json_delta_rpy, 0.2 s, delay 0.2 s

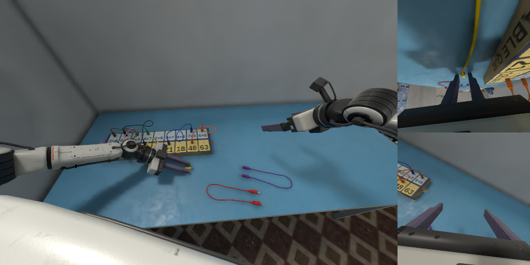R 594 -201 227, 61 24 -76, 54 -82 18, 128. L 416 145 19, 20 -80 -57, 97 24 0, 27. Base. Head 14 48. Camera 146 19 589, 65 16 -74, 24 -97 0

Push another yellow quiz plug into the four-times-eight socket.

{"left": {"rotation": {"roll": 0.2, "pitch": 0.1, "yaw": 0.0}, "grip": 0.00}}
